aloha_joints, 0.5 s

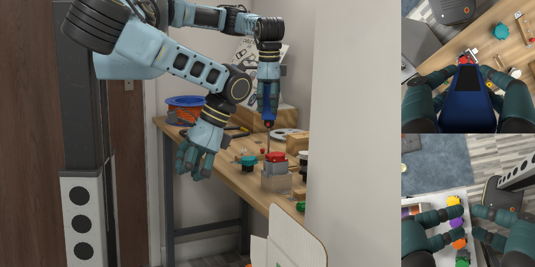R joints 40 97 -69 134 -95 89 115, 202 -375 195, -43 -10 -90, -23 97 0, 9, tips 19 -13 109, 19 12 109, -19 13 109, -19 -13 109. L joints 79 34 -87 111 -100 91 156, 407 74 248, 1 1 -100, 20 98 1, 31, tips 19 24 130, 19 -24 130, -19 -25 130, -19 26 131. Torso joints 827. Base. Camera 293 -1351 575, -6 96 -28, 100 6 -1
[1.387, 0.590, -1.522, 1.946, -1.745, 1.580, 2.721, 0.28, 0.019, 0.024, 0.130, 0.019, -0.024, 0.130, -0.019, -0.025, 0.130, -0.019, 0.026, 0.131, 0.701, 1.701, -1.212, 2.340, -1.660, 1.547, 2.016, 0.08, 0.019, -0.013, 0.109, 0.019, 0.012, 0.109, -0.019, 0.013, 0.109, -0.019, -0.013, 0.109, 0.827, 0.000, 0.000, 0.000]

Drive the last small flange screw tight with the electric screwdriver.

[1.383, 0.587, -1.529, 1.945, -1.753, 1.580, 2.725, 0.15, 0.018, 0.001, 0.121, 0.024, 0.012, 0.112, -0.014, 0.013, 0.110, -0.014, -0.014, 0.111, 0.701, 1.700, -1.211, 2.341, -1.659, 1.549, 2.017, 0.08, 0.019, -0.013, 0.109, 0.019, 0.013, 0.109, -0.019, 0.013, 0.109, -0.019, -0.013, 0.109, 0.827, 0.000, 0.000, 0.000]
